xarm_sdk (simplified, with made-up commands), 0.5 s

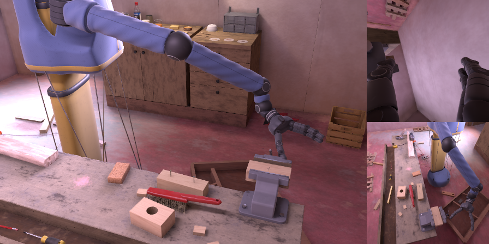R 1150 -414 987, 62 -73 -29, 79 56 27, 152, tips 0 -92 177, 15 90 178, -15 91 178. Camera 961 -1670 1775, -21 85 -49, 97 22 -3
arm.set_servo_cartesian([1150.3, -414.2, 987.1, 136.6, 66.6, 84.4])
arm.set_gripper_position(850)
arm.move_thumb(0.0, -92.0, 176.7)
arm.move_index(15.2, 90.4, 177.9)
arm.move_middle(-15.2, 90.8, 178.1)

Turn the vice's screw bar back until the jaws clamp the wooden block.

arm.set_servo_cartesian([1136.6, -422.9, 996.6, 135.9, 67.1, 84.3])
arm.move_thumb(0.0, -91.5, 176.5)
arm.move_index(15.2, 90.7, 177.8)
arm.move_middle(-15.2, 90.3, 177.6)
